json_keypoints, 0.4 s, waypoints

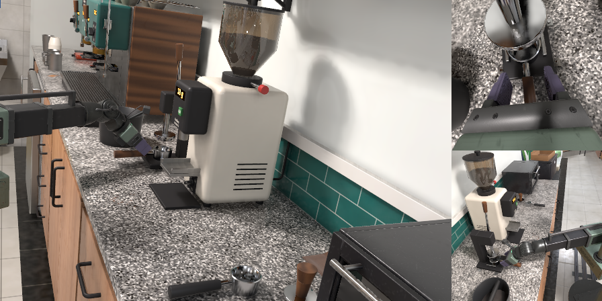R 110 719 64, 35 66 -66, 88 -47 0, 60. Base. Camera 1218 -371 583, -54 78 -30, 78 60 15
{"arm": {"points": [68.2, 638.9, 143.6, 75.2, 737.1, 64.4, 145.6, 700.0, 64.5]}, "base": [0.0, 0.0, 0.000]}

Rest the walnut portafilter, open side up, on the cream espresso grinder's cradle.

{"arm": {"points": [67.8, 637.9, 129.4, 75.2, 737.0, 51.3, 145.6, 699.9, 51.3]}, "base": [0.0, 0.1, 0.000]}
